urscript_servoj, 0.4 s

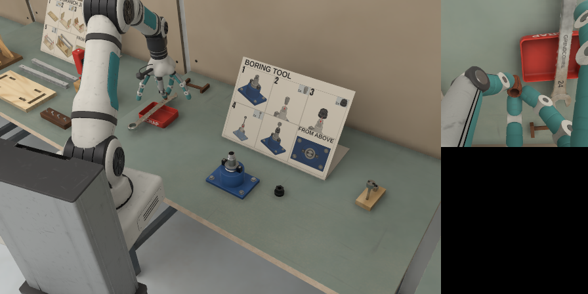R joints -15 41 85 0 54 -5, 653 158 980, 0 0 -100, 94 34 0, 12, tips 0 -14 146, 91 -30 145, 8 12 146, -8 11 146, -89 -29 145. Torso joints 731. Base. Camera -519 -583 1864, 70 32 -64, 38 -92 -5
servoj([-0.2603, 0.7170, 1.4799, -0.0038, 0.9448, -0.0841])
rq_move(235)
set_thumb([0.000, -0.014, 0.146])
set_index([0.091, -0.030, 0.145])
set_middle([0.008, 0.012, 0.146])
set_ring([-0.008, 0.011, 0.146])
set_little([-0.089, -0.029, 0.145])
set_torso([0.731])
set_base([0.000, 0.000, 0.0000])

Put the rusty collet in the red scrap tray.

servoj([-0.3071, 0.8740, 1.3268, 0.0090, 0.9375, 0.1241])
rq_move(255)
set_thumb([0.000, -0.007, 0.142])
set_index([0.091, -0.029, 0.145])
set_middle([0.005, 0.006, 0.143])
set_ring([-0.005, 0.005, 0.143])
set_base([0.000, 0.000, 0.0001])
